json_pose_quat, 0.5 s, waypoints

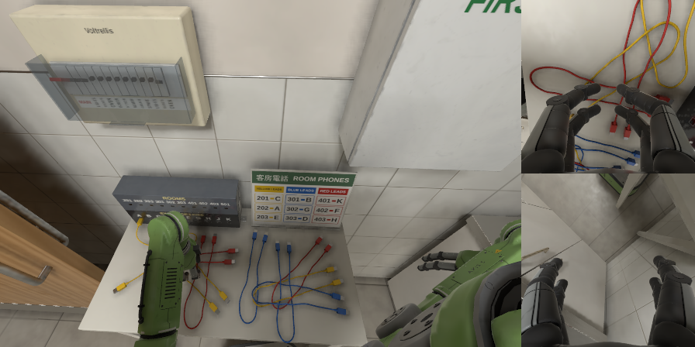R 242 -561 981, 0 0 -100, 77 64 0, 126, tips 18 -74 147, 18 74 147, -18 74 147, -18 -74 147. L 390 184 904, 0 0 -100, 100 8 0, 22, tips 18 19 146, 18 -19 147, -18 -19 146, -18 18 146. Base. Camera 109 -10 1653, 66 -7 -75, -11 -99 0
{"right": {"position": [0.242, -0.561, 0.981], "rotation": [0.001, 0.424, 0.906, 0.001], "gripper": 0.126, "thumb": [0.018, -0.074, 0.147], "index": [0.018, 0.074, 0.147], "middle": [-0.018, 0.074, 0.147], "ring": [-0.018, -0.074, 0.147]}, "left": {"position": [0.390, 0.184, 0.904], "rotation": [0.001, -0.680, -0.734, -0.001], "gripper": 0.022, "thumb": [0.018, 0.019, 0.146], "index": [0.018, -0.019, 0.147], "middle": [-0.018, -0.019, 0.146], "ring": [-0.018, 0.018, 0.146]}, "base": [0.000, 0.000, 0.000]}

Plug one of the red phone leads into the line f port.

{"right": {"position": [0.242, -0.562, 0.981]}, "left": {"position": [0.415, 0.103, 0.889], "rotation": [0.000, -0.739, -0.673, 0.002], "thumb": [0.018, 0.020, 0.146]}}
